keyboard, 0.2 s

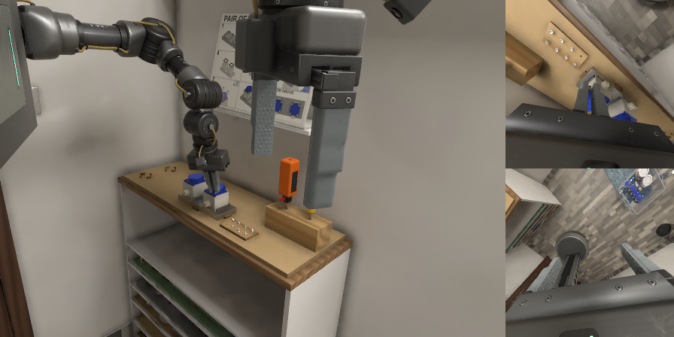R 34 103 291, 0 100 0, 32 0 -95, 110. L -94 438 982, 17 97 15, -95 12 29, 8. Base. Camera 570, 2 35 94, 100 -5 0

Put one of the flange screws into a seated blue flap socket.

L> a17 r5 w16 i3 e15 j2 x8
